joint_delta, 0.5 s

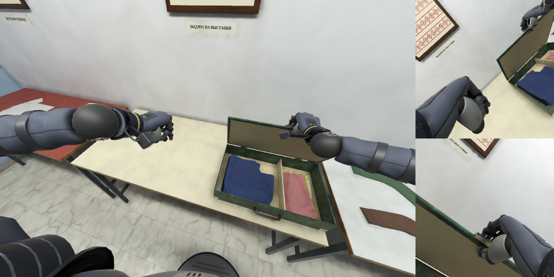R joints 97 59 -112 114 9 -56 97, 640 -265 423, 56 -4 -83, 82 -6 56, 19, tips 15 30 125, 21 64 125, 4 64 125, -12 64 122, -27 66 109. L joints 113 76 -104 143 58 -57 58, 442 200 478, 24 -9 -97, -90 34 -26, 0, tips 21 -44 81, 17 -47 124, 6 -43 74, -10 -40 66, -22 -39 59. Torso joints 897. Base. Head 10 45. Camera 130 14 811, 70 12 -71, 17 -99 0

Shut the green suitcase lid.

R447538489591393433555499t501501499i500499500m500500500r500500500l500500500 L497500498501495501502500t501500500i500499501m500500500r500500500l500500500 T502 B500500500
